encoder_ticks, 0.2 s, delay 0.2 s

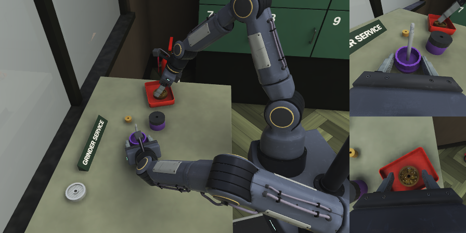R joints 38 19 -16 102 21 19 132, 396 -575 46, 43 -20 -88, -42 -91 0, 72. L joints -30 81 5 61 77 32 57, 523 -333 15, 8 -91 -42, -100 -9 1, 68. Torso joints 503. Base. Camera 540 377 845, -15 -69 -71, -97 22 -1
2479,2267,1867,3211,2289,2269,3546,72,1707,2970,2102,2744,2927,2407,2698,68,503,0,0,2048

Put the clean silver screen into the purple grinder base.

2298,2201,1784,3185,2147,2374,3698,72,1705,2972,2100,2742,2926,2403,2698,59,502,0,0,2048
